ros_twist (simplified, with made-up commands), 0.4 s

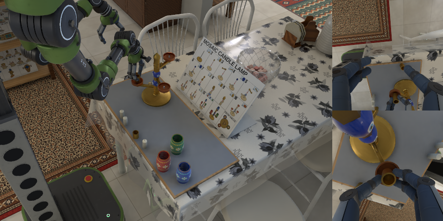R 501 134 896, -4 -13 -99, -86 -50 10, 19, tips 0 -18 145, 12 18 146, -12 16 146. L 483 358 988, 0 0 -100, 98 -19 0, 66, tips 0 42 146, 12 -41 146, -12 -41 147. Base. Camera -51 -923 1892, 40 57 -72, 84 -54 3

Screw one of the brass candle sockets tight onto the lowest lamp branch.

right_twist: {linear: {x: 0.000, y: 0.002, z: -0.005}, angular: {x: 0.00, y: 0.00, z: 0.00}}
right_gripper: {position: 0.004}
right_thumb: {thumb_x: 0.000, thumb_y: 0.004, thumb_z: -0.001}
right_index: {index_x: 0.000, index_y: 0.000, index_z: 0.000}
right_middle: {middle_x: 0.000, middle_y: 0.000, middle_z: 0.000}
left_twist: {linear: {x: 0.000, y: 0.000, z: 0.000}, angular: {x: 0.00, y: 0.00, z: 0.00}}
left_gripper: {position: 0.066}
left_thumb: {thumb_x: 0.000, thumb_y: 0.000, thumb_z: 0.000}
left_index: {index_x: 0.000, index_y: 0.000, index_z: 0.000}
left_middle: {middle_x: 0.000, middle_y: 0.000, middle_z: 0.000}
cmd_vel: {linear: {x: 0.000, y: 0.000}, angular: {z: 0.000}}
